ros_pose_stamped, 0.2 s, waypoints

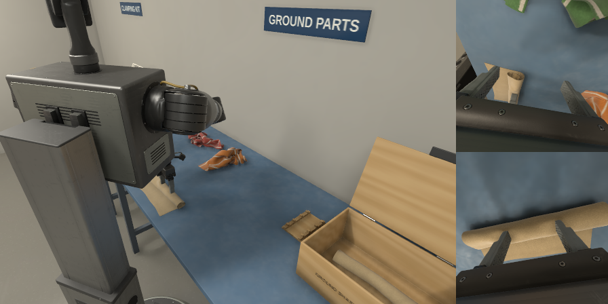R 368 36 43, 0 0 -100, -54 -84 0, 80. L 510 203 85, -22 -36 -91, 85 -53 0, 110. Base. Camera -505 -580 803, 82 30 -49, 34 -94 -1
right_pose: {position: {x: 0.3680, y: 0.0364, z: 0.0427}, orientation: {x: -0.960, y: 0.280, z: 0.000, w: 0.000}}
right_gripper: {position: 0.0801}
left_pose: {position: {x: 0.5096, y: 0.2027, z: 0.0846}, orientation: {x: 0.856, y: 0.471, z: -0.188, w: 0.105}}
left_gripper: {position: 0.1099}
base: {forward: 0.0000, left: 0.0000, turn_left: 0.000}

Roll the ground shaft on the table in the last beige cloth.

right_pose: {position: {x: 0.3542, y: 0.0448, z: 0.0415}, orientation: {x: -0.960, y: 0.280, z: 0.000, w: 0.000}}
left_pose: {position: {x: 0.5092, y: 0.2025, z: 0.0845}, orientation: {x: 0.857, y: 0.469, z: -0.185, w: 0.107}}
base: {forward: 0.0000, left: 0.0000, turn_left: 0.001}
